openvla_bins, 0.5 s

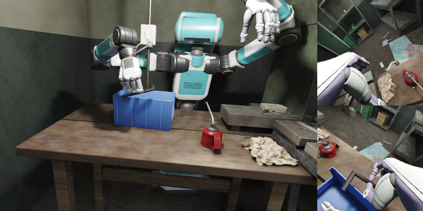R -67 -42 694, 20 85 48, 5 48 -87, 0, tips 19 38 104, 22 55 103, 7 33 70, -7 28 64, -17 31 56. L 305 -217 608, -5 95 29, -7 -30 95, 93, tips 15 10 122, 21 -103 119, 4 -105 123, -13 -106 119, -28 -102 98. Camera 1036, 5 -95 -29

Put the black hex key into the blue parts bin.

129 106 202 136 162 140 0 128 128 128 128 128 128 128 128 128 128 128 128 128 128 128 128 128 128 128 128 128 255 128 128 128 128 128 128 128 128 128 128 128 128 128 128 128
